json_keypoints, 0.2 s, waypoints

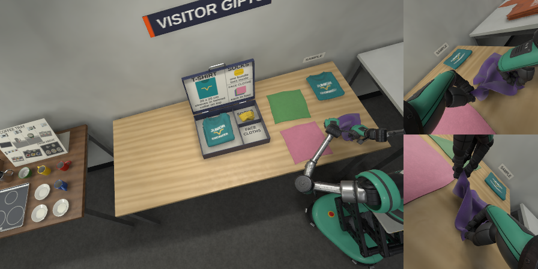R 450 14 817, 0 0 -100, 99 15 0, 1, tips 14 36 125, 20 53 126, 4 52 125, -13 48 122, -27 49 109. L 504 129 885, 1 -18 -98, -86 50 -10, 0, tips 12 -43 125, 22 -54 127, 5 -54 127, -13 -47 122, -28 -49 109. Base. Camera -54 878 2270, 48 4 -87, -21 -96 -16
{"right": {"points": [449.4, 13.8, 937.5, 439.1, 12.2, 817.4, 460.1, 15.4, 817.5], "thumb": [14.2, 36.5, 125.2], "index": [19.6, 53.0, 126.1], "middle": [4.2, 52.5, 125.5], "ring": [-12.8, 48.2, 122.5], "little": [-27.2, 49.3, 109.2]}, "left": {"points": [503.1, 151.0, 1003.5, 495.5, 134.4, 884.5, 512.7, 124.4, 886.5], "thumb": [11.7, -42.6, 125.3], "index": [21.9, -54.4, 126.8], "middle": [5.0, -53.6, 127.5], "ring": [-12.8, -47.1, 121.9], "little": [-27.5, -48.6, 109.3]}, "base": [0.0, 0.0, 0.000]}

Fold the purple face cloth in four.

{"right": {"points": [450.6, 9.9, 939.1, 440.4, 9.3, 819.1, 460.1, 12.4, 819.1], "thumb": [18.9, 72.2, 108.4], "index": [19.5, 33.2, 117.1], "middle": [4.5, 43.4, 120.2], "ring": [-12.6, 47.0, 122.0], "little": [-27.1, 49.8, 109.1]}, "left": {"points": [502.3, 150.6, 1006.1, 494.8, 133.9, 887.1, 512.1, 124.1, 889.1], "thumb": [18.9, -78.3, 108.2], "index": [18.7, -31.3, 116.7], "middle": [5.0, -40.5, 120.9], "ring": [-12.8, -47.5, 121.5], "little": [-27.7, -49.3, 109.3]}, "base": [0.0, -0.1, 0.000]}
